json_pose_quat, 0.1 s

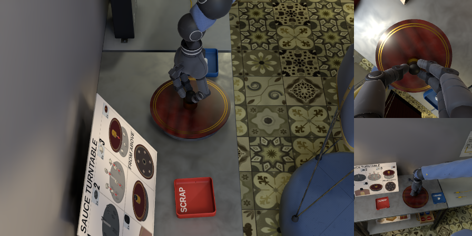R 648 127 104, 0 0 -100, 75 -67 0, 19, tips 0 -21 176, 15 19 178, -15 22 178. Base. Camera 555 1321 1422, 7 -64 -77, -99 -10 -1
{"arm": {"position": [0.648, 0.127, 0.104], "rotation": [0.002, 0.913, 0.408, 0.000], "gripper": 0.019, "thumb": [0.000, -0.021, 0.176], "index": [0.015, 0.019, 0.178], "middle": [-0.015, 0.022, 0.178]}, "base": [0.000, 0.000, 0.000]}

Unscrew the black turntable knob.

{"arm": {"position": [0.648, 0.127, 0.105], "rotation": [-0.003, 0.838, 0.546, 0.001], "gripper": 0.004, "thumb": [0.000, -0.003, 0.168], "index": [0.015, 0.004, 0.172], "middle": [-0.015, 0.007, 0.172]}}
